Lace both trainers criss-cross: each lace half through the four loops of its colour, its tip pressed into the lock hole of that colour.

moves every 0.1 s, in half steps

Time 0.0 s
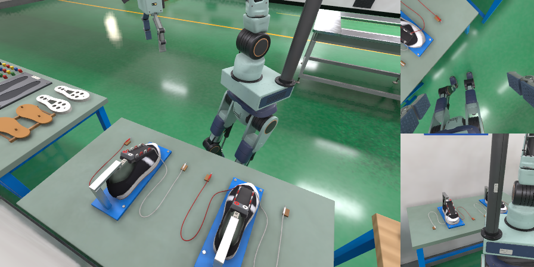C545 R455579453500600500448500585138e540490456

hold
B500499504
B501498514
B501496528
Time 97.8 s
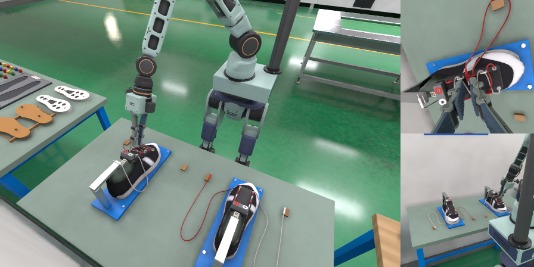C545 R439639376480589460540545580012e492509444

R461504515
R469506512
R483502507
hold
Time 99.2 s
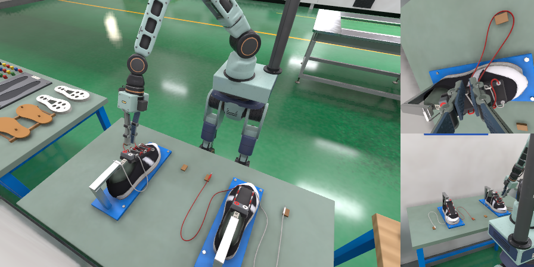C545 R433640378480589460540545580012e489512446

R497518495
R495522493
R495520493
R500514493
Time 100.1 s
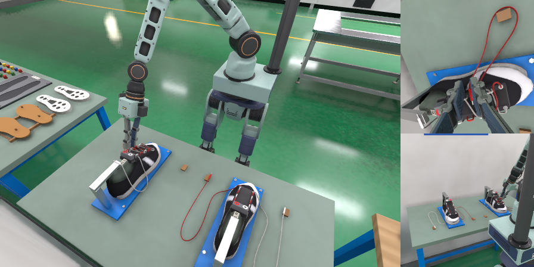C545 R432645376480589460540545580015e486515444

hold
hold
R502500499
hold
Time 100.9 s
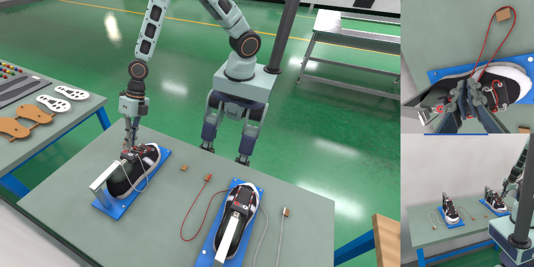C545 R433643377479589460540545580004e487514444

R513478508507514507500
R516486499511524512500
R514494493510526515500
R513498494509526513500
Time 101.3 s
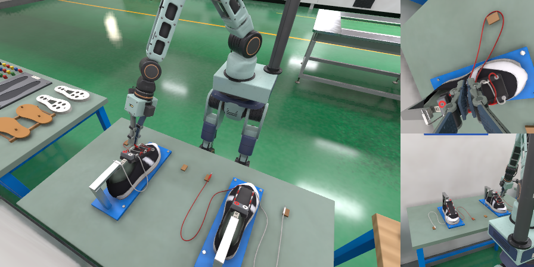C545 R436640377466589470549544575004e500508432

R512500492511526512500
R510500490512526514500
R509498492508520512500
hold
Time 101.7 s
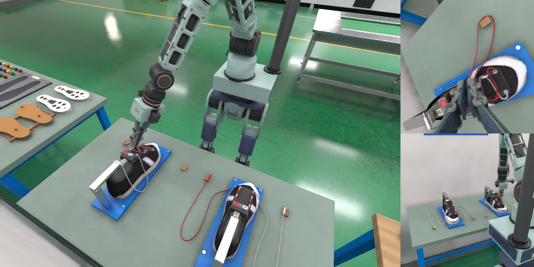C545 R439640375455588482557544569004e517509413

R500500500501502502500
hold
hold
hold
hold
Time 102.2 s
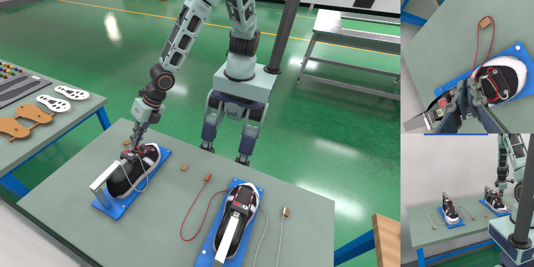C545 R439640375455587482558544569004e519510411

hold
hold
R503504493501496502500
R507508485502492503500
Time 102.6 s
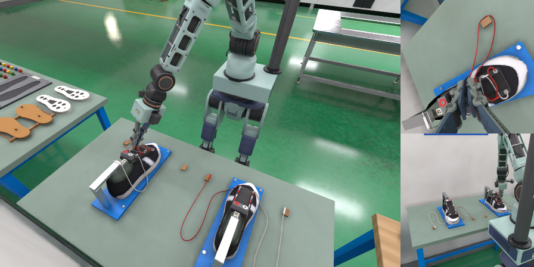C545 R439640374455587481556544570004e519510411

R509506482503490505500
R510504483501486504500
R511504485498482501500
R513506486498480497500
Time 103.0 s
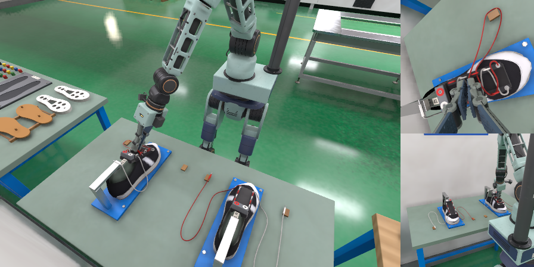C545 R441641370455586477546545577004e517510411

R513506486495480493500
R511504488494482492500
R504502492497488495500
R502500496499496498510
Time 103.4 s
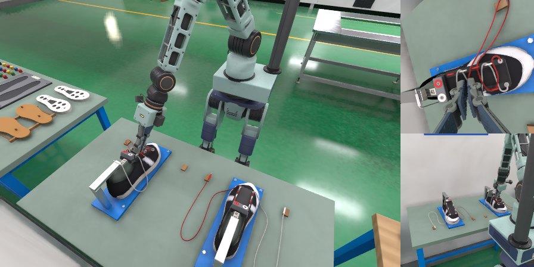C545 R443642368461587470540545580004e509509420

R501500497500500500506
hold
hold
R501502502499500498500
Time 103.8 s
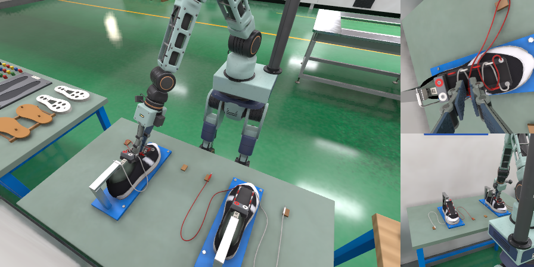C545 R443642368461587470540545580012e509509420

R503494505498498494500
R504484509495494489500
R504478509493492486500
R507478507490490482500
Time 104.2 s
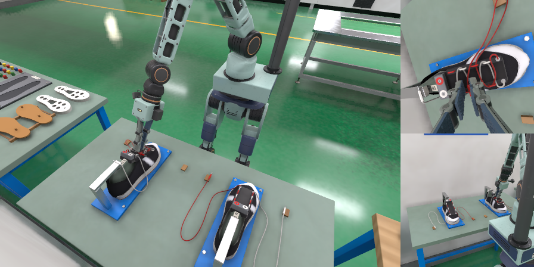C545 R444639370470589465540545580012e503507429

R515488494490490482500e454504571
R520500486493492486500e463510545
R515504487e478508520
R505500494498498497500e490504507
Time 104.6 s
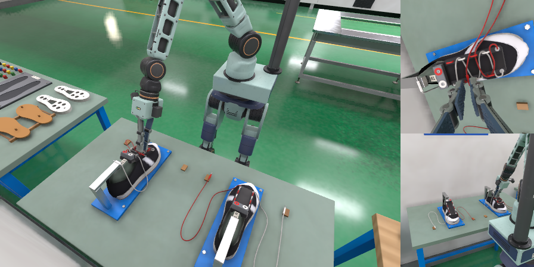C545 R447638368479590461540545580012e496508439

Re497502502
hold
R500502500
hold
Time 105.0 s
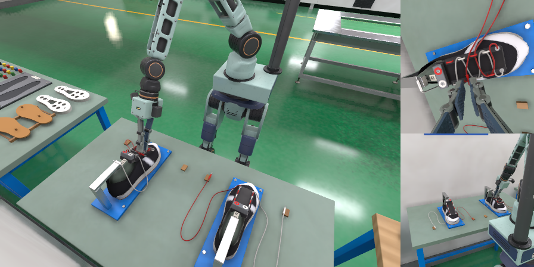C545 R447638368480589460540545580012e496508439

hold
hold
hold
R516506491
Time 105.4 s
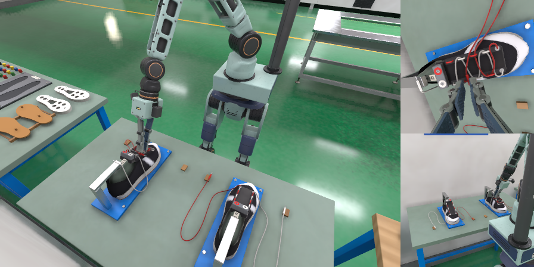C545 R448638368480589460540545580012e496508439

R529516482
R521524481
R504526485
R493518493
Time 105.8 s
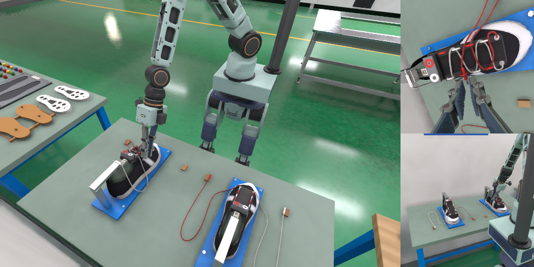C545 R451643364480589460540545580012e495510435

R490508502
R492500503
R498498501500500500488
hold
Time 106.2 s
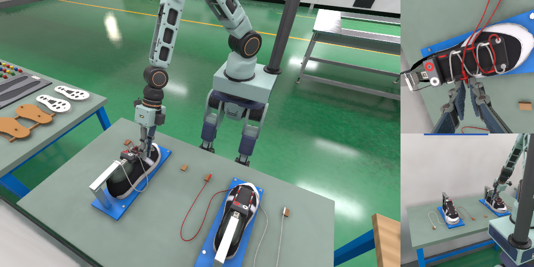C545 R450644364480589460540545580007e494511435

hold
hold
hold
hold
R502500499
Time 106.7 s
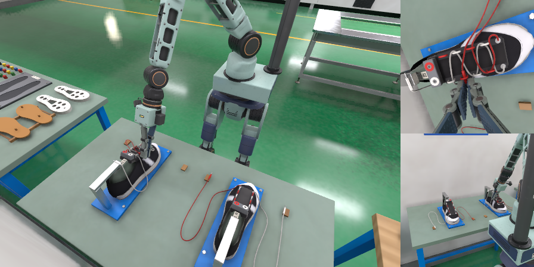C545 R450644364480589460540545580004e494511435

R513498494
R528496488501498502500
R540486484504486502500
R546474483509470503500
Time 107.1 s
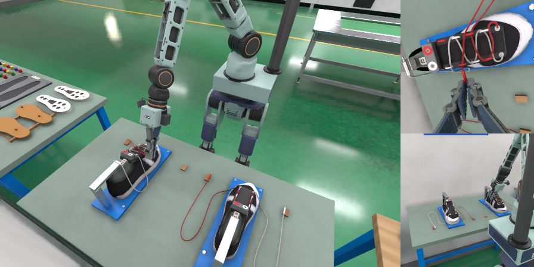C545 R456642362482590461533543584004e498509433

R556460478515454504500
R563450476518442505500e531478506
R566448476521436505500e526482509
R563448476521436505500
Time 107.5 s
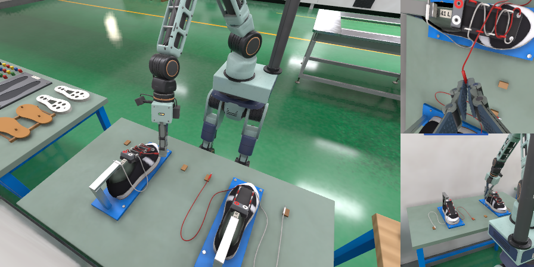C545 R470631357493595469491531595004e505504434

R565448474521436505500
R566450476519438506500
R566450476519436506500
R564450477521436505500
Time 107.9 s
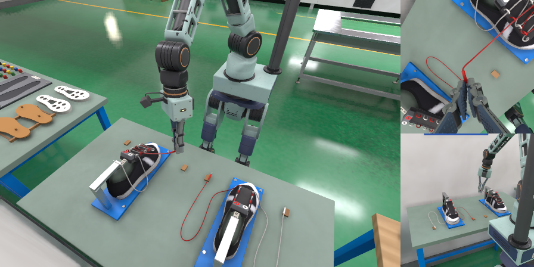C545 R485619352500598482446515582004e510502432

R556454478520436508500
R545462484516436509500
R529472489512436511500
R510486498510436515500
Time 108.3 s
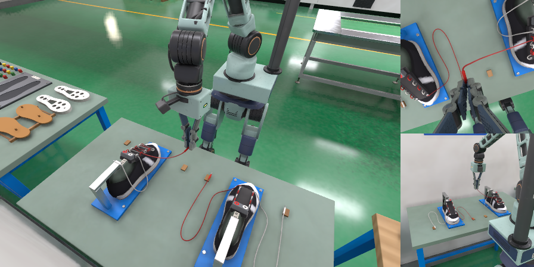C545 R493612349498600494412501548004e513502429

R491502504507436517500
R474512511503436518500e490500510
R456524518498436518500
R443532523496436519500
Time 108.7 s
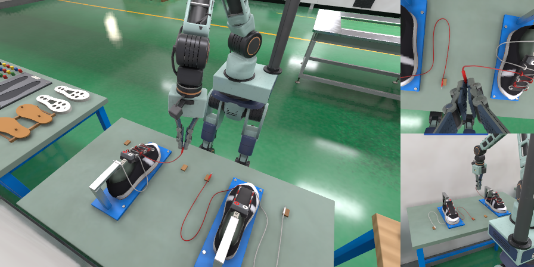C545 R486615352487599492401487500004e512502430

R438536526494438519500
R433540527492436520500
R433540527492436520500
R435538526493438522500
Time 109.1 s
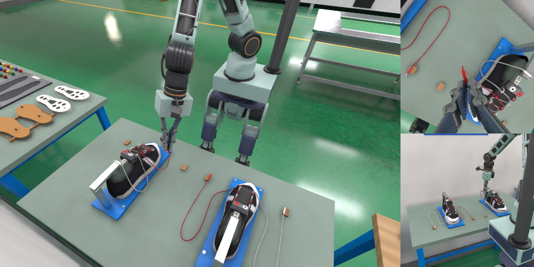C545 R471624357479596479415472456004e507502437

R432540528493438522500
R432540528492438520500
R432536525493448517500
R431532523495458513500
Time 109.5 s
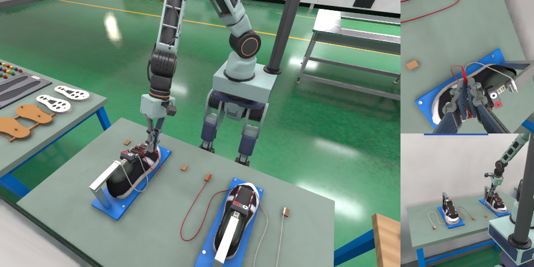C545 R456633363479591465446459427004e496506444

R432528521495470511500
R434524521496480508500
R450518515499486506500
R465512510501492504500
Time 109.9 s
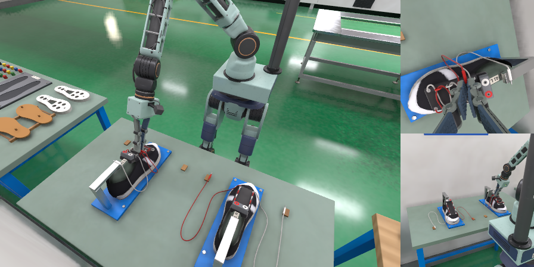C545 R443638367480590460459456420004e484515453

R482506505
R494500502
hold
hold
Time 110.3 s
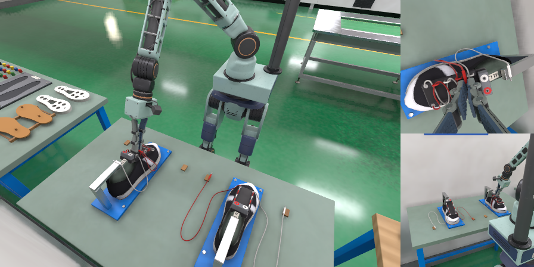C545 R442638368479589460460455420004e483516454

hold
hold
hold
hold
